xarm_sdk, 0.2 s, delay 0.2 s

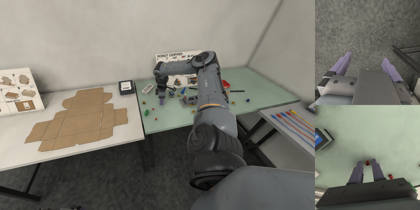R 209 -768 821, 0 0 -100, -9 100 0, 28. L 488 -49 775, 0 0 -100, 0 -100 0, 94. Base. Head -84 44. Camera 169 -82 1447, 8 -72 -69, -99 -10 0
right.set_servo_cartesian([208.9, -768.0, 820.5, -180.0, 0.0, -174.6])
right.set_gripper_position(254)
left.set_servo_cartesian([487.6, -48.9, 774.7, -180.0, 0.0, 0.0])
left.set_gripper_position(850)
base.move(0.0, 0.0, 0.0)
head.move(-84.0, 43.9)

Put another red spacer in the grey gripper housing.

right.set_servo_cartesian([208.9, -768.0, 814.5, -179.9, -0.1, -174.6])
right.set_gripper_position(1)
left.set_servo_cartesian([487.5, -49.1, 774.7, -180.0, 0.0, 0.0])
base.move(-0.1, 0.0, 0.0)
